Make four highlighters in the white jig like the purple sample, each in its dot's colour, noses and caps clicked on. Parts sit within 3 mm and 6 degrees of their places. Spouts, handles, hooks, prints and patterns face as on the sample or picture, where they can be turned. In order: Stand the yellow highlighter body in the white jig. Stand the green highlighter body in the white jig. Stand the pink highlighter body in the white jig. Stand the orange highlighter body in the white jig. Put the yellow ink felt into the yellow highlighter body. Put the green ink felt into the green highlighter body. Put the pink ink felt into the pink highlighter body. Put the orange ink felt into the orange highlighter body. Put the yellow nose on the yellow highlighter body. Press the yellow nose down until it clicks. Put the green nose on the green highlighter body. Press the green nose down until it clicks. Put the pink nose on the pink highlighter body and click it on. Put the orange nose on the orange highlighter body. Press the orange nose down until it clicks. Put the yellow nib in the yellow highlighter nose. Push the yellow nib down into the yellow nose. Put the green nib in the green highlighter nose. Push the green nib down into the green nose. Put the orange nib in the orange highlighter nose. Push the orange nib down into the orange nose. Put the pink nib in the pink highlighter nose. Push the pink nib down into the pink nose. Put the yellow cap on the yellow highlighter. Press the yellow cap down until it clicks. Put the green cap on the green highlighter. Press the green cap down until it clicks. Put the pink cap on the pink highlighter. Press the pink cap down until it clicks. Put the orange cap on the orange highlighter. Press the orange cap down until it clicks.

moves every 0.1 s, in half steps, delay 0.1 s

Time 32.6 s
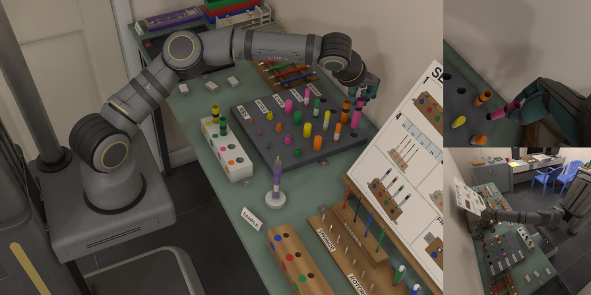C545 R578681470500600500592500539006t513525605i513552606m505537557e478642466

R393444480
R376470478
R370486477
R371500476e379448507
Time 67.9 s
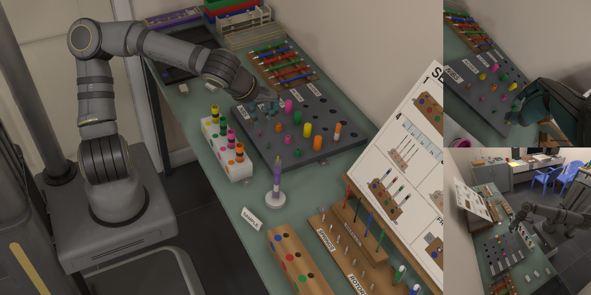C545 R523684460499600499592501539011t512522605i513556606m506536561e429638477

R614508514e599500484
R614512514e599514486
R614514514e601526487
R613518513e601536487
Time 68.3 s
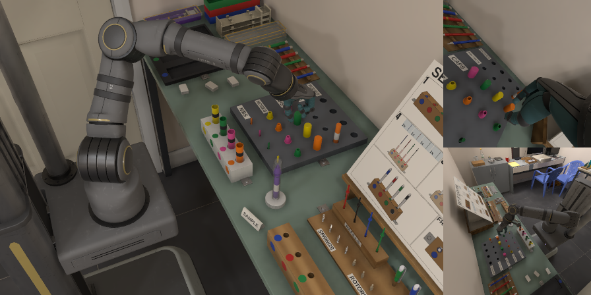C545 R544685462499600500592501539012t512522605i513557606m506537562e447638474

R611524512e598544485
R600534511e590548483
R569544506
R532548503
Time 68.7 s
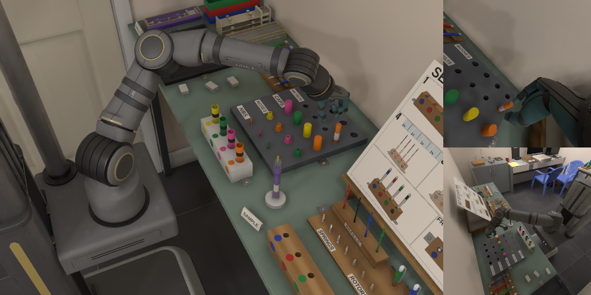C545 R564689465499600499592501539012t512522605i513557606m506537563e465645471

R509536500
hold
hold
hold
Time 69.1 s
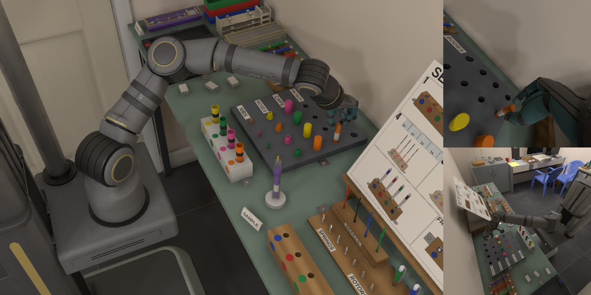C545 R568696465500600500592500539012t512522605i513557606m506537563e469648471

hold
Rt500506500i500493500
hold
Rt500506500i500492500
Rt500506499i501492499
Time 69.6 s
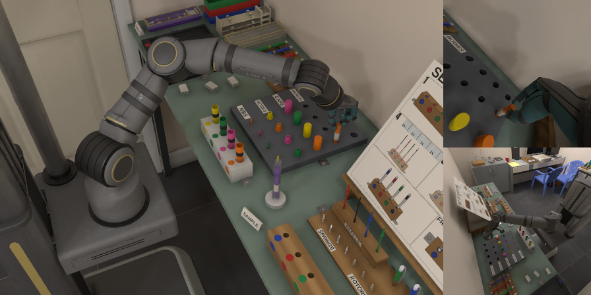C545 R568696465500600500592500539005t512526605i513551606m506537563e469648471

Rt500502499i501495499
Rt501505498i501494498m500500498
R498482499m500500497
R499450497t501506498i501496498
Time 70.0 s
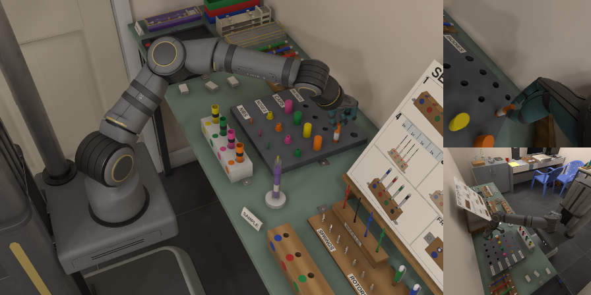C545 R568696465500600500592500539003t513527605i513548606m506537562e469648471

R481424493t500505499m500500497
R453420482
R423430474
R406444469
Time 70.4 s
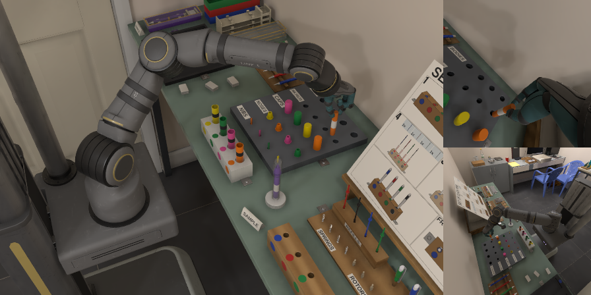C545 R563683464500600500592500539003t513527604i514549605m506537558e466644470

R398456467e410456503
R394462465e408464504
R392468464e410474505
R391470463e410484508
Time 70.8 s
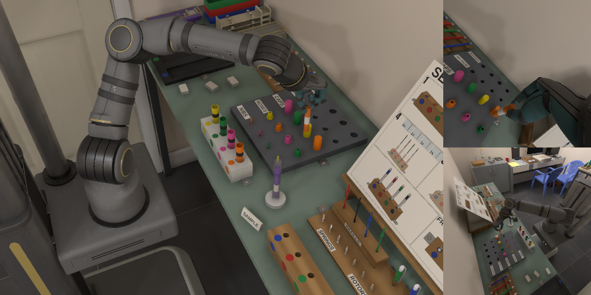C545 R544675458501600500592499539003t512527605i514549605m506537558e450636470

R391476463e415496512
R391478463e421508518
R389482463e426516520
R389486463e432524523
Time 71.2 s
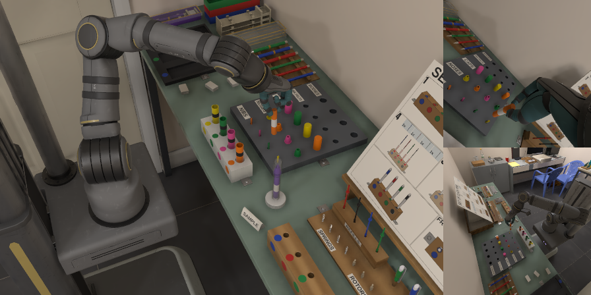C545 R524670451501600500592499539003t512527605i514549605m506537558e434634472

R404496468e444526521
R431508477e460522516
R462512487e477514510
R483510493t501505499m500500499e491506504
